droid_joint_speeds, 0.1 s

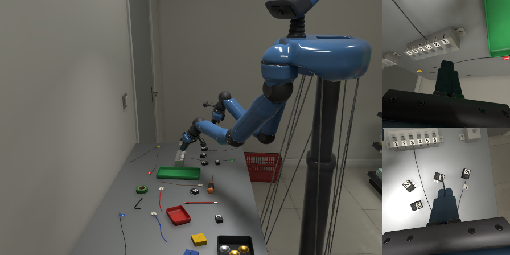R joints 19 6 124 -1 -105 144, 492 -361 204, 41 -15 -90, 22 -94 26, 1. L joints -41 36 57 -12 -58 20, 624 -209 112, 54 -24 -81, 41 91 0, 0. Torso joints 770. Base. Camera 6 1523 853, 29 -90 -32, -95 -30 -2

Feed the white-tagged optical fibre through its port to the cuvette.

[-0.19, 0.35, -0.86, -0.02, 0.14, 0.21, 0.98, 0.00, 0.00, 0.01, 0.00, 0.00, 0.00, 0.99, 0.000, 0.000, 0.000, 0.00]
